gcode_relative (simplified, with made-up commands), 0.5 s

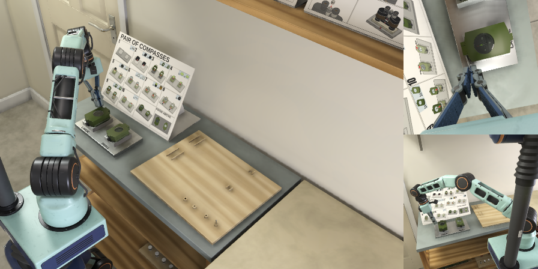R 441 460 66, 1 -24 -97, -100 -4 0, 2. Base. Camera -272 -859 1147, 53 54 -65, 72 -69 2

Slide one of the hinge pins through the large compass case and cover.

G91 G1 X-0.8 Y6.1 Z1.4 A0.0 B0.0 C0.0 S0.0
